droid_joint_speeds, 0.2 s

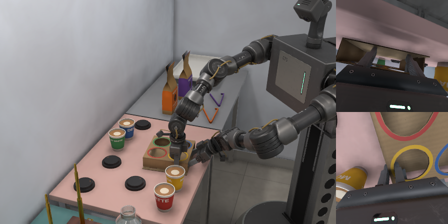R joints 87 -13 -132 37 -60 30 2, 638 -40 40, 0 0 -100, -54 -84 0, 15. L joints 70 7 -114 91 -11 -51 107, 565 -82 18, 66 -42 -62, 54 84 0, 80. Torso joints 735. Base. Camera 1168 1279 1058, -31 -83 -47, -94 34 1

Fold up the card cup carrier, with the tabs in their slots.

[0.01, 0.05, 0.05, 0.08, -0.01, -0.07, 0.01, 0.92, 0.00, 0.00, 0.00, 0.00, 0.00, 0.00, 0.00, 0.27, 0.000, 0.000, 0.000, 0.00]
